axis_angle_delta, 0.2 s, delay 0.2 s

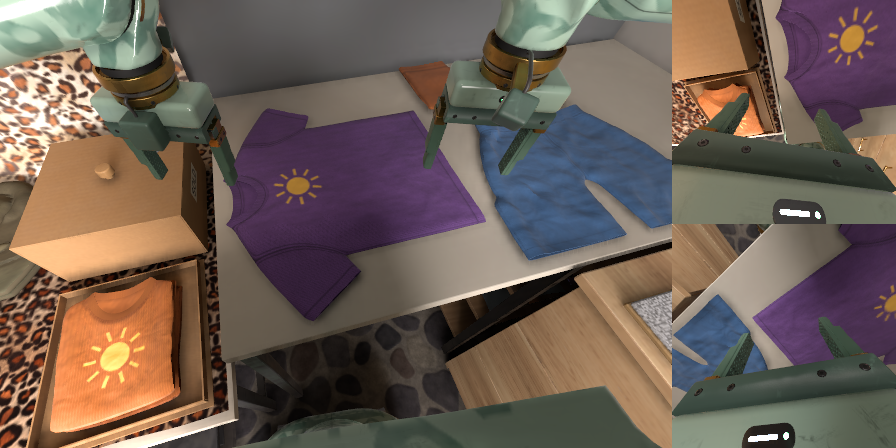R 437 -228 277, -1 0 -100, 26 97 0, 92. L 482 142 263, 0 0 -100, -25 -97 0, 92. Base. Head -8 56. Camera 169 -10 563, 55 -8 -83, -14 -99 0

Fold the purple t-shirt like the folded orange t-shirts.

right position: 1.6 -1.1 -2.3; rotation: -0.01 -0.01 -1.00 14.8; gripper: 8.1
left position: -0.5 -1.1 -2.1; rotation: 0.00 0.00 -1.00 15.4; gripper: 8.1
